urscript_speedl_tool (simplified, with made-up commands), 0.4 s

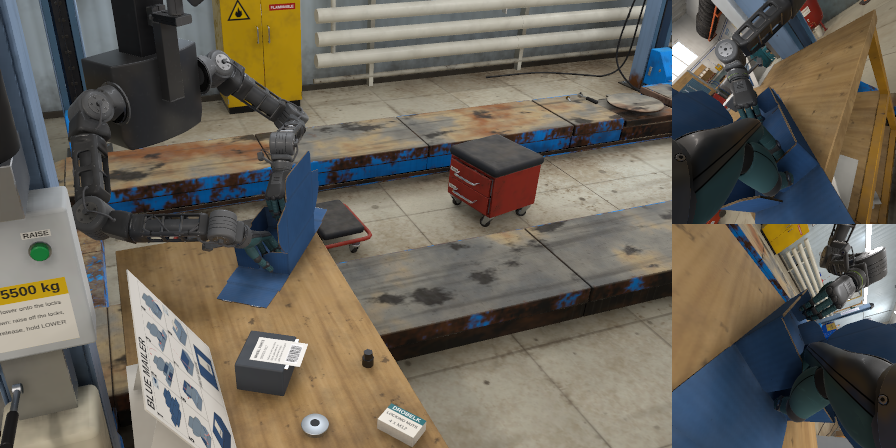R -177 1039 1531, 49 86 -13, 26 -1 97, 0, tips 16 39 123, 22 50 125, 4 51 124, -12 52 121. L -171 1012 1771, 16 99 -4, 26 0 97, 0, tips 15 -40 124, 21 -53 125, 4 -52 124, -13 -51 123. Base. Camera 1879, 0 51 86, 100 -1 0

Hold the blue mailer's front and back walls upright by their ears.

right: speedl(in_tool([0.000, 0.000, 0.000, 0.00, 0.00, 0.00]), a=5)
right: rq_move(255)
right: set_thumb([0.000, 0.000, 0.000])
right: set_index([0.000, 0.000, 0.000])
right: set_middle([0.000, 0.000, 0.000])
right: set_ring([0.000, 0.000, 0.000])
left: speedl(in_tool([0.000, -0.001, 0.013, 0.00, 0.06, 0.00]), a=5)
left: rq_move(255)
left: set_thumb([0.001, 0.001, 0.003])
left: set_index([0.000, 0.000, 0.000])
left: set_middle([0.000, 0.000, 0.000])
left: set_ring([0.004, 0.012, -0.008])
set_base([0.000, 0.000, 0.000])
